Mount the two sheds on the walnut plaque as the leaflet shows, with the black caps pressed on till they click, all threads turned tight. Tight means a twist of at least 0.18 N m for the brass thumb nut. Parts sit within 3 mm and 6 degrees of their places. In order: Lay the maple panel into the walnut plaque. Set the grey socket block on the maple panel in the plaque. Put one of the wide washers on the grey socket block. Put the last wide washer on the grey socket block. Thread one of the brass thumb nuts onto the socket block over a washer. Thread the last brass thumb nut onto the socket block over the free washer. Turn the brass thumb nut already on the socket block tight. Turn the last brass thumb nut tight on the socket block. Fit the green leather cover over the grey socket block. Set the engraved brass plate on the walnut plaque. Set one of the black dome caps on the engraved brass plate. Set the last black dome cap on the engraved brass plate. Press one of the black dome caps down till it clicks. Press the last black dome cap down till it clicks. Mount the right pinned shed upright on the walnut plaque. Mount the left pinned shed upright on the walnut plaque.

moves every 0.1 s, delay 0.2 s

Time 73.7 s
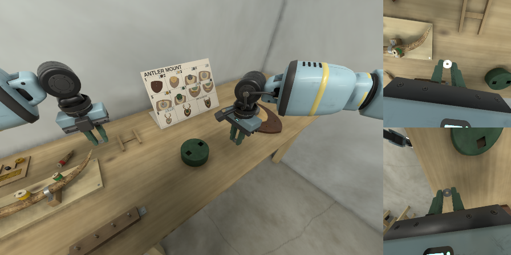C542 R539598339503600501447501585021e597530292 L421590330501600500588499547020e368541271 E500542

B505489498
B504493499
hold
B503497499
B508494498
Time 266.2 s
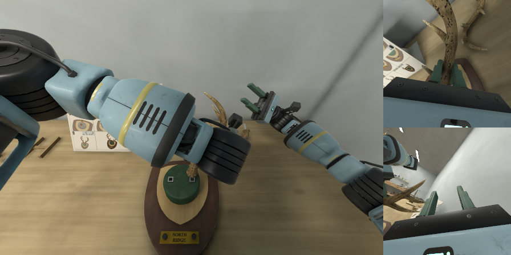C542 R545557359419441504545442568048e604582282 L509589320499575566566550444022e438522300 E500542

L500509500
L500510500500500500500
L500511500
L500511500
L500511499
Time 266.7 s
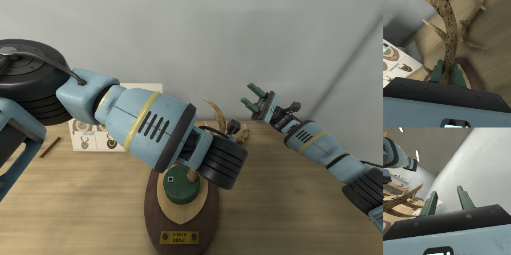C542 R545557359419441504545442568048e604582282 L510594320499575566566550444022e439525300 E500542

L500509499
L500506500
L500504500e501500500
Le503498499
hold
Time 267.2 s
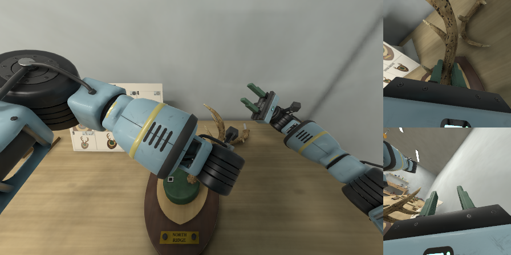C542 R545557359419441503545442568048e604582282 L510598321499575566566550444022e440528301 E500542

hold
hold
R501503497500501496500 L499501499500500500518
R503507494499502490500
R506514490498503481500
R507519487498504472500
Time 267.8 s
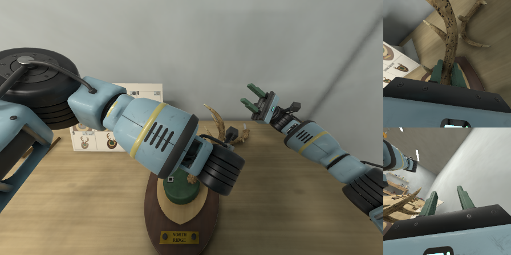C542 R545559358415447505542440568048e608581280 L509599320499575566566550444037e440527301 E500542

R508526486497505465500
R508531487495506460500e536459478 L500498499
R506535491494506458500e527456484 L500496497
R505535495493506458500 L500494495
R503536499492506458500 L500492493
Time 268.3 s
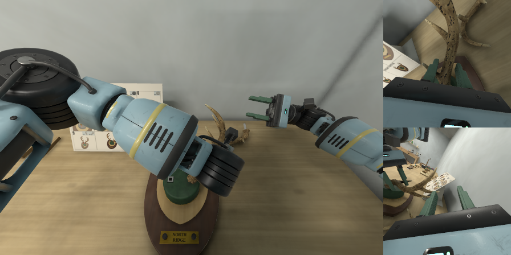C542 R548571352401501515510429570048e625563270 L509598320499575566566550444040e440527301 E500542

R502536502491507458500 L500489492
R500536505490507459500 L500486490
R499536508489506459500 L500484487
R496536512488506459500e458464540 L499483485
R494534516487507459500 L500482484
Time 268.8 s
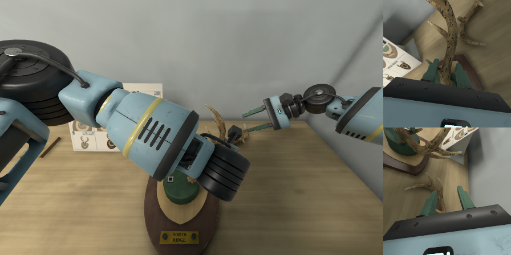C542 R549591353432571518471450582048e621545277 L510592316499575566566550444040e440523300 E500542

R493529517488507463500 L500482485
R492526516489506469500 L500485486
R493518512492504478500 L501488490
R494512508495502486500 L501492494
R497506504497501493500 L501496497
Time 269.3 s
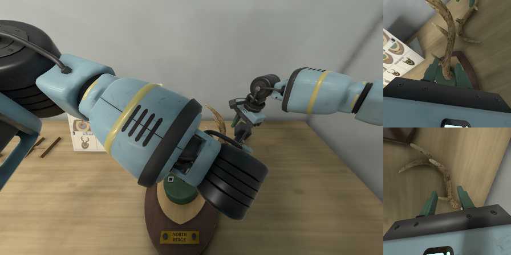C542 R546606361490599503462493592048e591536297 L510584308499575566566550444040e441518298 E500542

hold
hold
hold
hold
hold
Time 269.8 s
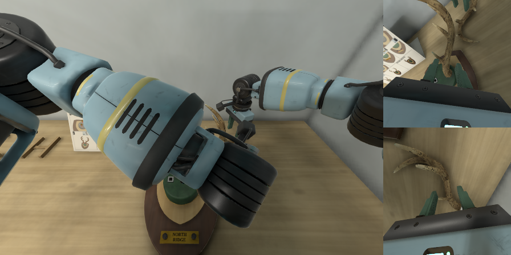C542 R545609362500600500463500593048e585537299 L510582307499575566566550444040e441518298 E500542

hold
L500501500
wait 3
R500504500
R500509500
R500515500
